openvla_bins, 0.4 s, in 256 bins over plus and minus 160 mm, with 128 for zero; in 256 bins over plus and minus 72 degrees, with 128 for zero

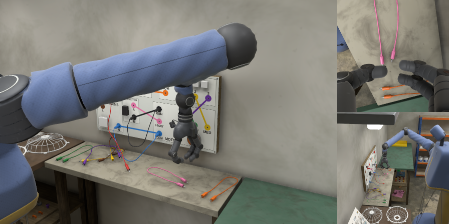R 69 202 1399, 1 96 29, 77 -20 61, 20, tips 0 -22 158, 15 21 160, -15 21 160. Base. Camera 1526, -1 -96 -29

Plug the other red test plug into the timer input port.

121 161 148 128 128 128 34 128 128 128 128 128 128 128 128 128 128 128 128
